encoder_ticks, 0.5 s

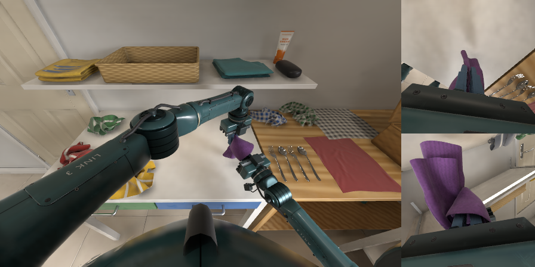R joints -7 27 -20 110 -161 -1 -171, 493 -147 962, 89 44 6, -45 89 9, 9. L joints 82 -23 -90 28 83 -84 78, 530 -133 955, 1 -1 -100, 45 -89 2, 8. Torso joints 457. Base. Head 0 43. Camera 112 0 1391, 73 0 -68, 0 -100 0
1967,2360,1821,3299,213,2036,105,9,2978,1786,1024,2366,2997,1094,2933,8,457,0,0,2048,2048,2537

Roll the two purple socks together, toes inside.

1939,2369,1833,3318,213,2028,105,10,2978,1788,1023,2367,2996,1093,2932,4,457,0,0,2048,2049,2535
